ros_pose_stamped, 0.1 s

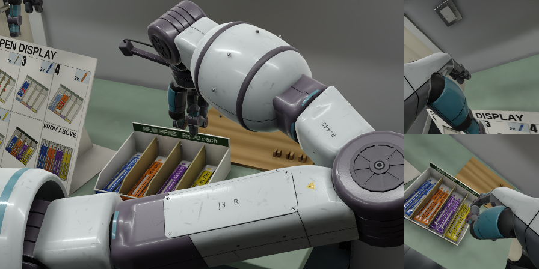R 494 -380 179, -26 9 -96, 92 -27 -27, 0, tips 44 95 117, 40 136 149, 7 50 80. L 782 6 322, 0 0 -100, -100 0 0, 119, tips 22 14 152, 30 -130 154, 6 -130 154. Base. Camera -589 -543 852, 85 10 -52, 9 -99 -5
right_pose: {position: {x: 0.4940, y: -0.3804, z: 0.1792}, orientation: {x: -0.793, y: -0.593, z: 0.078, w: 0.115}}
right_gripper: {position: 0.0000}
right_thumb: {thumb_x: 0.0441, thumb_y: 0.0954, thumb_z: 0.1172}
right_index: {index_x: 0.0400, index_y: 0.1356, index_z: 0.1495}
right_middle: {middle_x: 0.0074, middle_y: 0.0504, middle_z: 0.0798}
left_pose: {position: {x: 0.7821, y: 0.0062, z: 0.3220}, orientation: {x: -0.707, y: 0.707, z: -0.001, w: 0.000}}
left_gripper: {position: 0.1190}
left_thumb: {thumb_x: 0.0215, thumb_y: 0.0136, thumb_z: 0.1519}
left_index: {index_x: 0.0299, index_y: -0.1296, index_z: 0.1536}
left_middle: {middle_x: 0.0058, middle_y: -0.1302, middle_z: 0.1545}
base: {forward: 0.0000, left: 0.0000, turn_left: 0.000}

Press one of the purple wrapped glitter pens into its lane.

right_pose: {position: {x: 0.4907, y: -0.3959, z: 0.1937}, orientation: {x: -0.792, y: -0.597, z: 0.076, w: 0.101}}
right_thumb: {thumb_x: 0.0441, thumb_y: 0.0955, thumb_z: 0.1178}
right_index: {index_x: 0.0406, index_y: 0.1356, index_z: 0.1495}
right_middle: {middle_x: 0.0074, middle_y: 0.0504, middle_z: 0.0797}
left_pose: {position: {x: 0.7829, y: 0.0062, z: 0.3213}, orientation: {x: -0.707, y: 0.707, z: 0.000, w: 0.000}}
base: {forward: 0.0000, left: 0.0000, turn_left: 0.001}
